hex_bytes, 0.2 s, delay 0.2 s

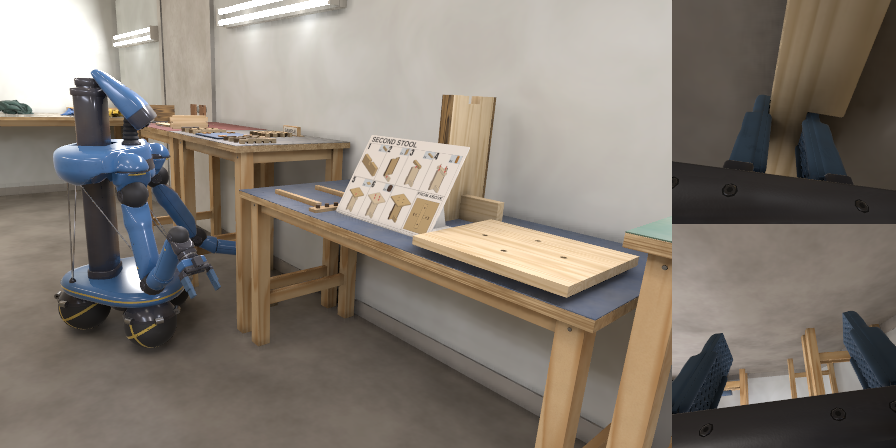R -434 674 1570, 52 74 -42, 61 2 80, 94. L -399 1042 2470, 0 100 0, 77 0 64, 25. Base. Camera 1089, 1 26 97, 100 -4 0

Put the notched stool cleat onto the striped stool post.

8008008008008008000008057F97C37F4802800FFF800800800
